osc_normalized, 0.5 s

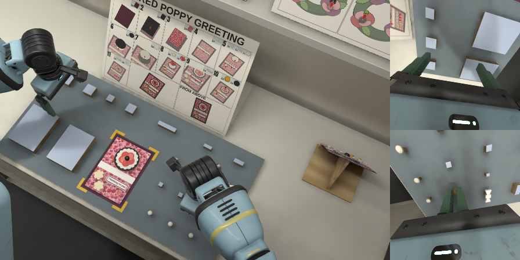R 468 -237 49, 0 0 -100, 100 0 0, 10. L 543 220 100, 0 0 -100, -100 0 0, 110. Base. Camera 211 -362 1107, 37 20 -91, 48 -88 0

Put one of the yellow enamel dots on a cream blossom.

[-0.120, 0.600, 0.010, 0.000, 0.000, 0.000, 0.86, 0.000, 0.000, 0.000, 0.000, 0.000, 0.000, -1.00, 0.000, 0.000, 0.000]
